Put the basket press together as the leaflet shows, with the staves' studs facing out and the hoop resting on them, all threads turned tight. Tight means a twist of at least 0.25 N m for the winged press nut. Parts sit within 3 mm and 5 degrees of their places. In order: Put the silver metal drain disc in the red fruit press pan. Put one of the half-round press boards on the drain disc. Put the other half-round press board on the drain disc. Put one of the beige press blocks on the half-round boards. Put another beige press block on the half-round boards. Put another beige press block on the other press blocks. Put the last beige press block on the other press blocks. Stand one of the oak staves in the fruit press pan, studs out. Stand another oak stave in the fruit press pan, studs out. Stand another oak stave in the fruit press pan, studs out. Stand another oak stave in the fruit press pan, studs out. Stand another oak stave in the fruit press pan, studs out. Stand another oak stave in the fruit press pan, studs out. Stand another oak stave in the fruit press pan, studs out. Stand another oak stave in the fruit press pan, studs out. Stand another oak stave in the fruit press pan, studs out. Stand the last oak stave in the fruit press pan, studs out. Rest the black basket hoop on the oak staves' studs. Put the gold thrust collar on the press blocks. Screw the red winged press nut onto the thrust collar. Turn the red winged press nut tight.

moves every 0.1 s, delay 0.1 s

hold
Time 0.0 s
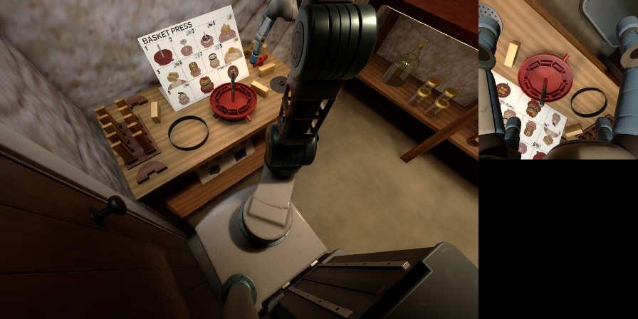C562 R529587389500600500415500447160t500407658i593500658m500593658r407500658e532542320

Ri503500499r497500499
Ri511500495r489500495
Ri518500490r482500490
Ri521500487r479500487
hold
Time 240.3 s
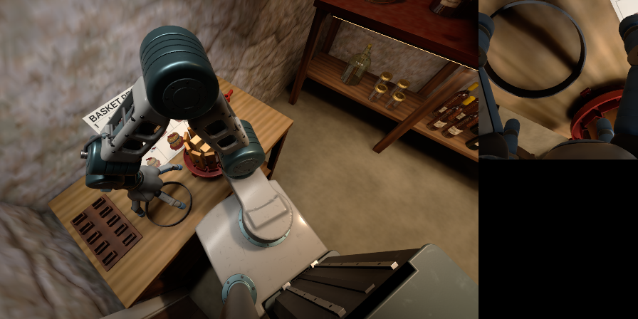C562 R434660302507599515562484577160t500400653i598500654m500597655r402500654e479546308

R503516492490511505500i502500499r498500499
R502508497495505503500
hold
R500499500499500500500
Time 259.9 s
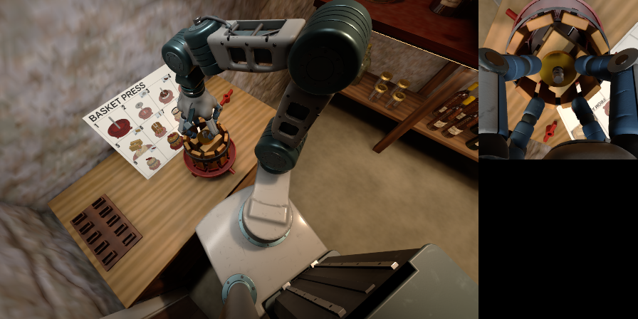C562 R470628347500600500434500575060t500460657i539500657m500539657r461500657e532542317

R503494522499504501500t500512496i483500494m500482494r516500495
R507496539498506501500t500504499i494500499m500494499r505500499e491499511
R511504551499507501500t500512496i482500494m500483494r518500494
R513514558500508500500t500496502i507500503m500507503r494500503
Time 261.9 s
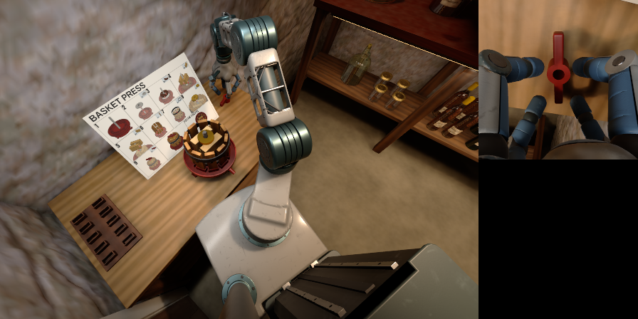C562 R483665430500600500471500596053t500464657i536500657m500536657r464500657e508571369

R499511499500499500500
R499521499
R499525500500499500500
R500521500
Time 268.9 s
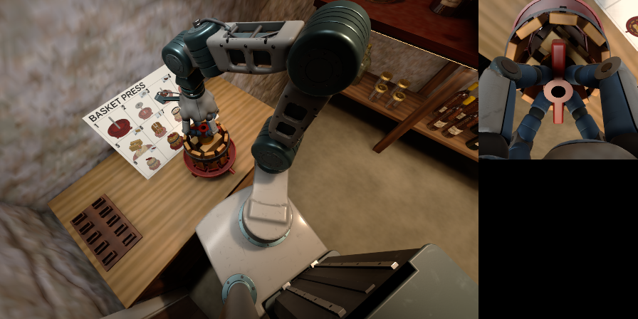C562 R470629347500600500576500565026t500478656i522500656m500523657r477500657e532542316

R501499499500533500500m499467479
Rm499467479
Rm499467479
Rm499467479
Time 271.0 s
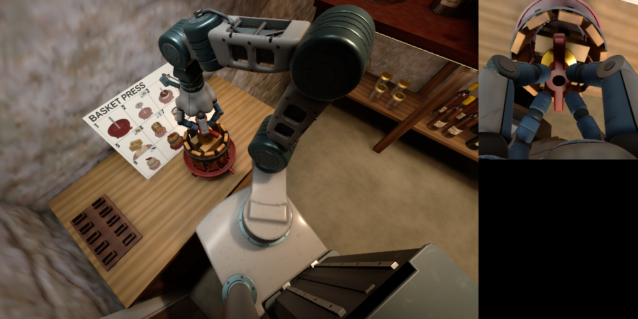C562 R470623347500600500595500531032t500475656i525500657m500526657r474500657e533543315

R500497500t500498501i503500501m500502501
Rt500498501r498500501
hold
hold
Rt500506501i500500502m500500502r500500502
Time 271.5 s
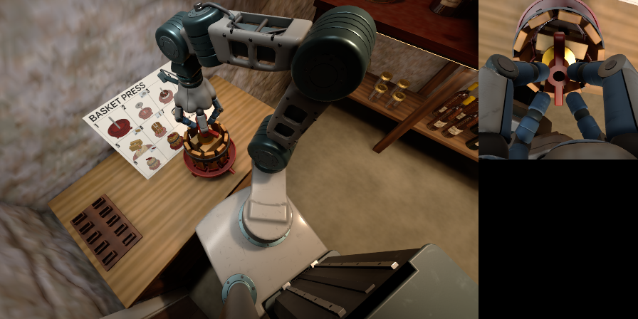C562 R470621347500600500595500531036t500472657i528500657m500528658r472500658e534543314

Rt500521500i500500506m500499505r500500506
Rt500542493i498500509m500503509r502500509
Rt500548484i497500508m500502508r503500507
Rt500536483m500496504r504500504
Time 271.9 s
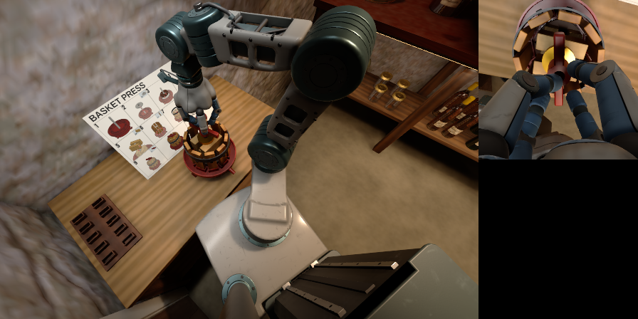C562 R470621347500600500595500531008t500503656i528500665m500530665r471500665e534543314

Ri502500502r498500502
Rt500504497i497500500m500496500r505500499
Ri495500498m500491498r506500497
Rt500495503i492500490m500488490r509500489
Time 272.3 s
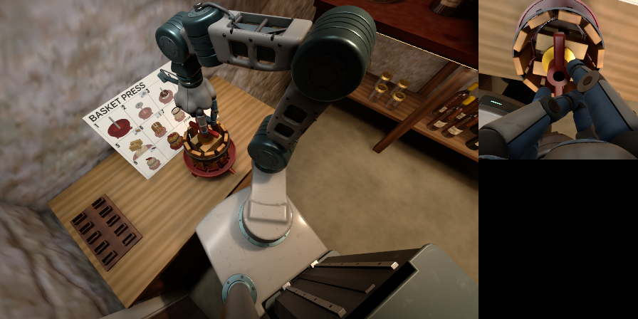C562 R470621347500600500595500531000t500522648i526500668m500533668r475500667e534543314

Rt500489506i494500474m500488472r509500474
Rt500484508i499500462m500491460r500500466
Rt500482508i503500467m500494464r496500471
Rm500492474
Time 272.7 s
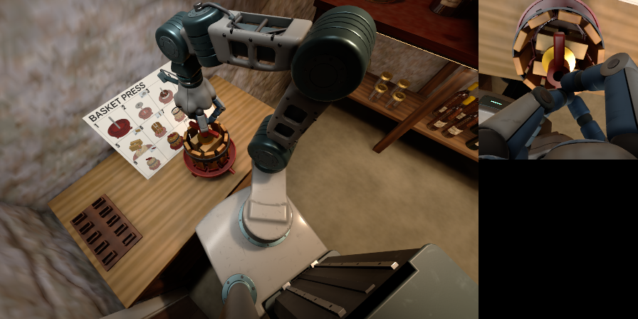C562 R470621347500600500595500531000t500510653i518500639m500526643r483500640e534543314

Rt500492503i502500492m500500490r497500492
Ri501500497m500500496r497500496
R500500499i500500498r499500496
R496503488
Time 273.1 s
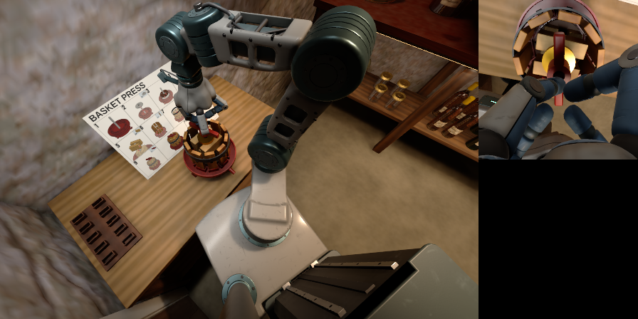C562 R470621347500600500595500531003t500499658i521500625m500522625r479500627e534543314

R491508475
R483514477t500501500m500499500
R478518491
R479516509
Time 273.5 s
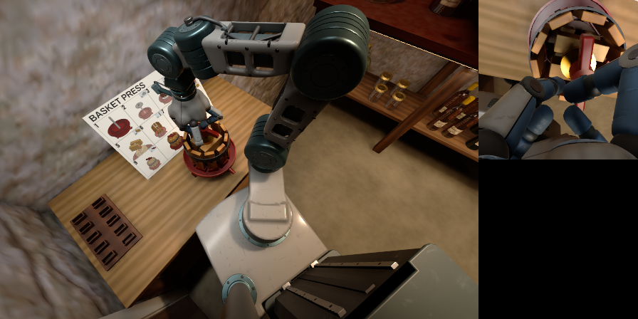C562 R465625339500600501595500531003t500500658i520500624m500521625r479500625e533543316

R484511523
R500505536
R518502545
R536500533
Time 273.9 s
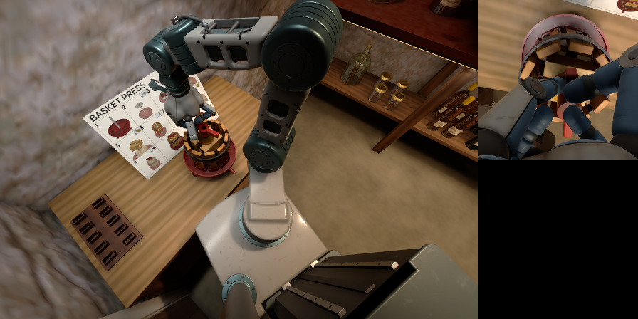C562 R462629350500600500595500531003t500499658i520500624m500521625r479500625e523542319

R546501511
R541500484
R529500465t500502499
R507501457
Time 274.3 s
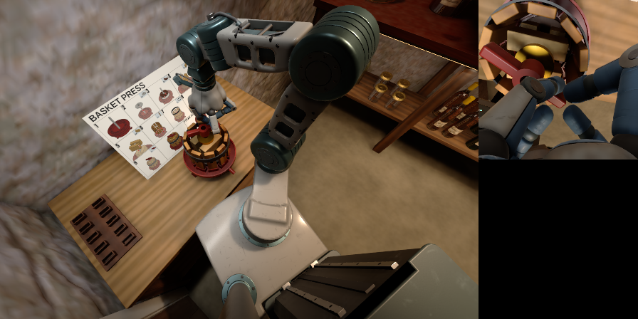C562 R479629349499600500595501531002t500500658i520500624m500521625r479500625e537543312

R485501457t500501499
R465501472
R454501491
R458501515t500497501
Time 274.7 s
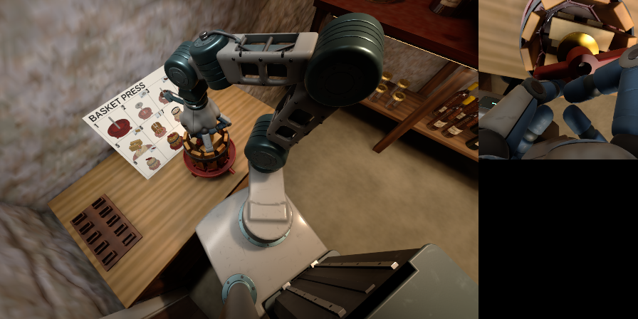C562 R470629338500600501595500531000t500503656i520500624m500521625r479500625e538544313

R470501534t500497502
R493501543e477496513
R515501543t500498501e497499509
R535501529
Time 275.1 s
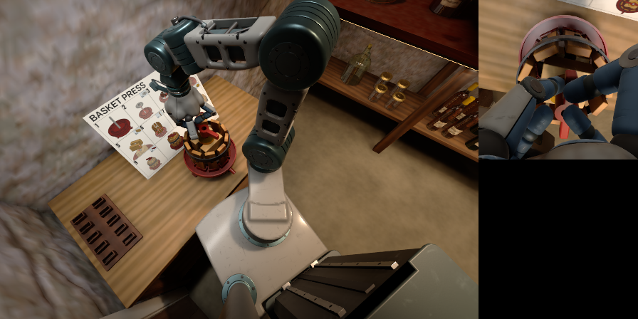C562 R462630351501600500595500531003t500499658i520500624m500521625r479500625e522542319

R545501510
R542500485t500502499
R531500466t500503499
R509501457t500504499
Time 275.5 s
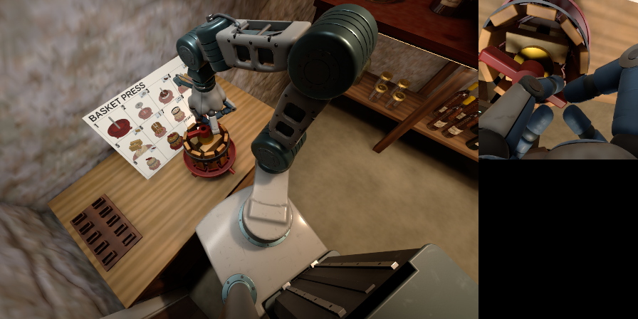C562 R478630352499600500595501531004t500498658i520500624m500521625r479500625e533542314

R487501457t500502499
R466501471
R454501489
R457501513
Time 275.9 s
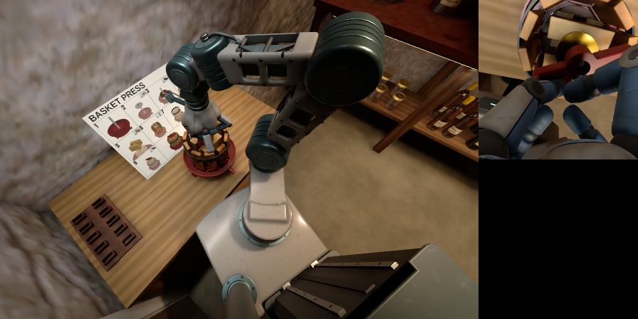C562 R471630338500600501595500531000t500503656i520500624m500521625r479500625e538544314

R469501533t500497502
R492501543
R513501544t500498501
R532500530
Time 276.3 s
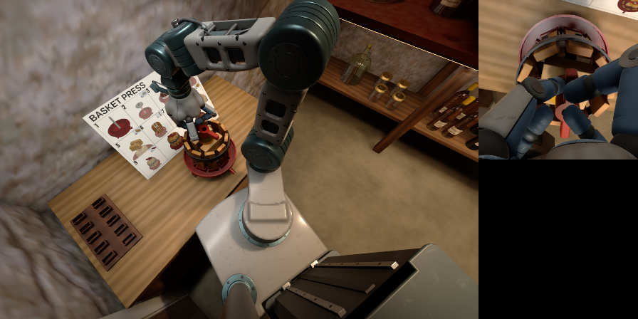C562 R462631351500600500595500531002t500499658i520500624m500521625r479500625e522542318

R544500512
R543500487e540502483
R533501467t500502499
R511501457t500503499
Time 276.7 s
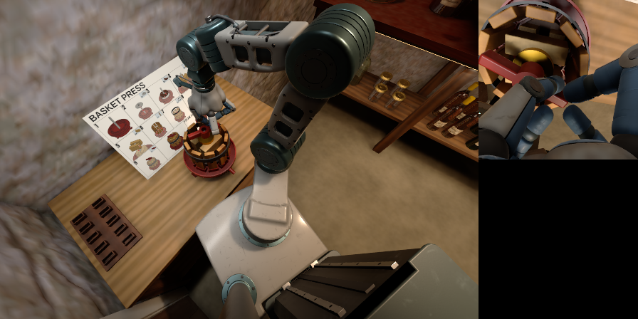C562 R477631352499600500595501531004t500498659i520500624m500521625r479500625e532542315

R488501456t500502499
R467501470
R456501488
R457501511t500498501
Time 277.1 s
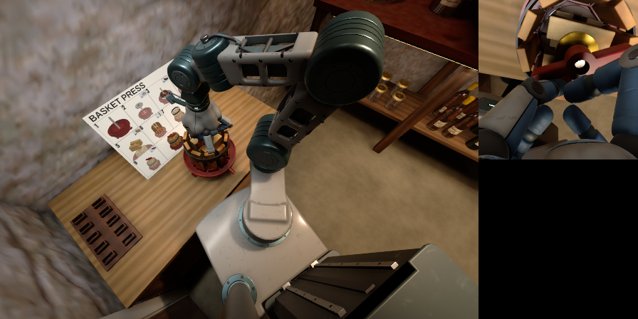C562 R471632338500600501595500531000t500502656i520500624m500521625r479500625e538544314

R466501531t500497501
R489501543
R511501545t500498501
R532501531
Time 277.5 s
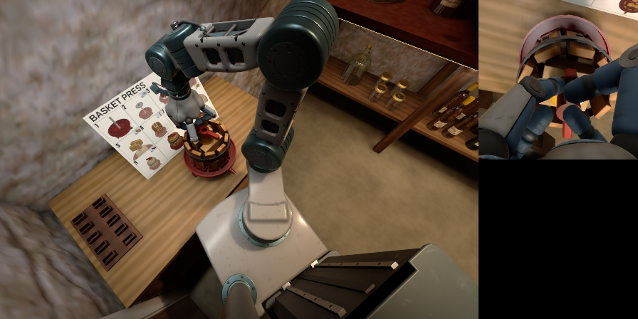C562 R462632350500600500595500531003t500499658i520500624m500521625r479500625e522542319

R545501513
R544500488t500502500
R534500469t500503499
R511501458e532506489
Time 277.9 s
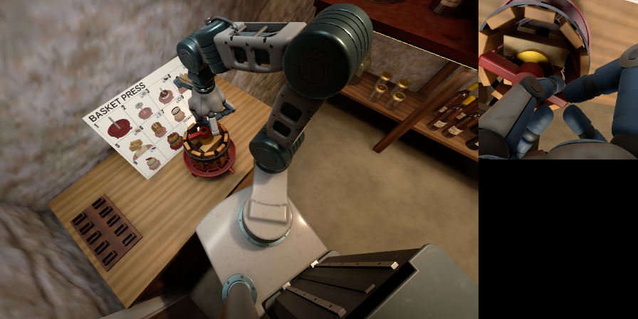C562 R477632352499600500595501531004t500498659i520500624m500521625r479500625e531542315

R490501455e515503505
R469501468e488498515
R456501486
R456501510
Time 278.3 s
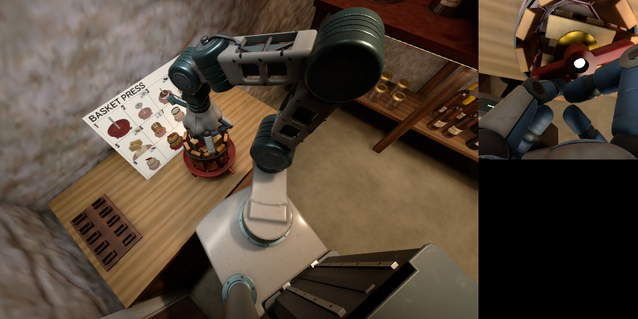C562 R471632338500600501595500531000t500502657i520500624m500521625r479500625e538543315

R466501530t500498501
R488501542
R509501545t500498501
R530500533t500499500
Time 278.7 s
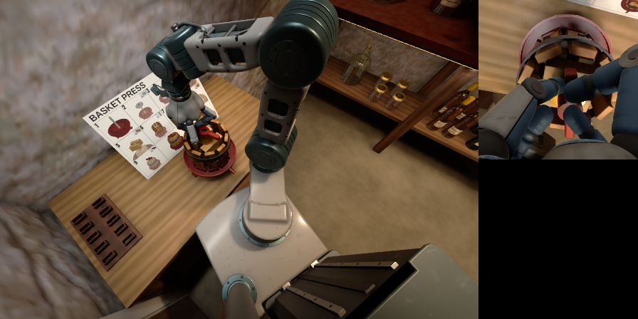C562 R461633350500600500595500531002t500500658i520500624m500521625r479500625e522542320

R544500515
R544501490
R535501470t500502499
R513501458t500502499
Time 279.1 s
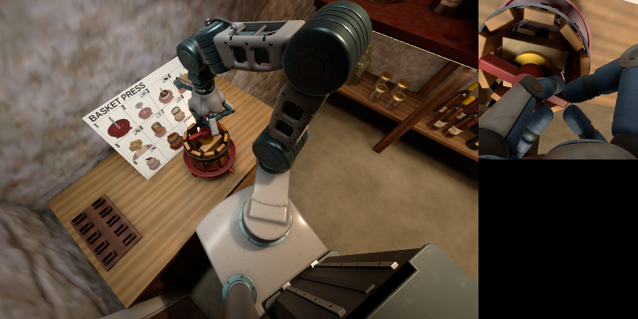C562 R477633353499600500595501531004t500498658i520500624m500521625r479500625e531542316

R493501455t500502499e516503501
R487501469
R493500487
hold
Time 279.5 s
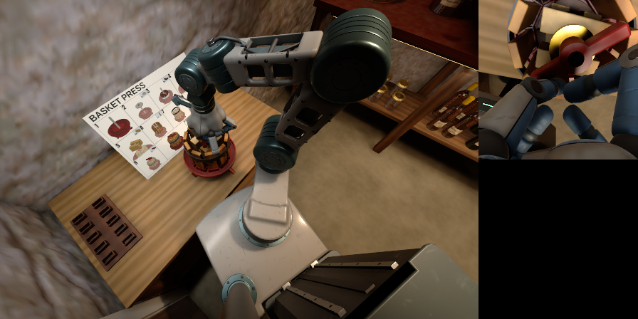C562 R477634338500600501595500531001t500501657i520500624m500521625r479500625e540543314

R500500500
Rt500499501
R499500500
R497500499
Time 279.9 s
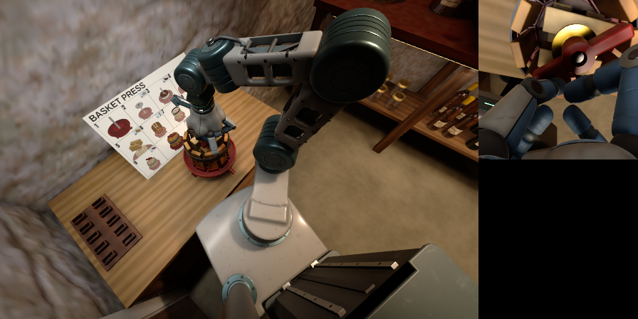C562 R476633338500600500595500531001t500501657i520500624m500521625r479500625e540543314

R495500497t500498501
R494500497
R494500497
R494501498
